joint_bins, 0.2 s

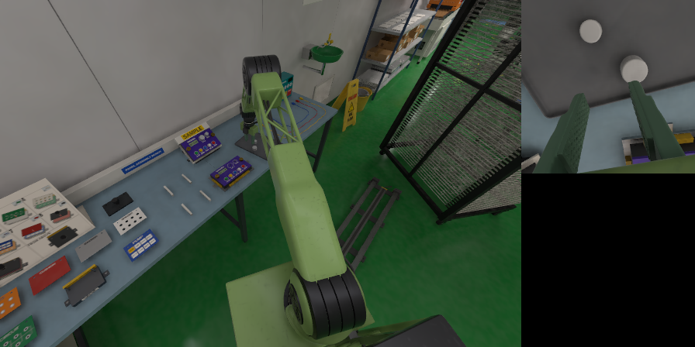R joints 5 67 74 0 39 50, 1037 -77 57, 0 0 -100, -82 -57 0, 45. Torso joints 816. Base. Camera 15 171 934, 63 -20 -75, -30 -95 0

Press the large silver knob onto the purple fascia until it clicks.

129 132 124 128 129 120 109 128 128 128 128
